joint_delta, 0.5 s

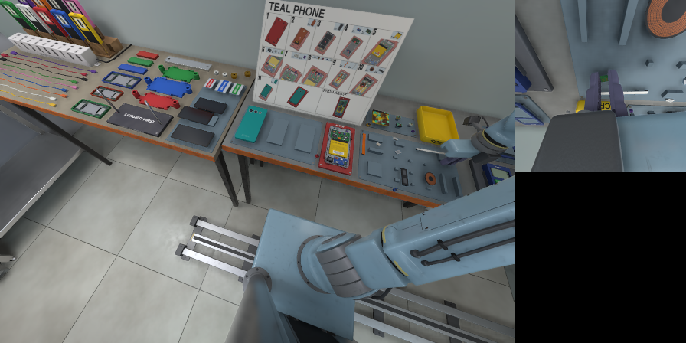R joints 50 25 18 103 -26 62 119, 449 -289 846, 0 0 -100, -28 96 0, 11. Torso joints 342. Base. Camera 1 204 1310, 44 14 -89, 31 -95 0

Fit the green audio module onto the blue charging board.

R495408550590520505367489 B500500500
